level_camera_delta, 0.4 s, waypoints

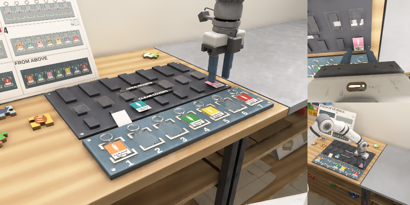R 185 288 699, 1 100 -1, 81 0 58, 44. Camera 317, 1 47 88, 100 -2 0

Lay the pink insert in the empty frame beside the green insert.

R494507510501500500500
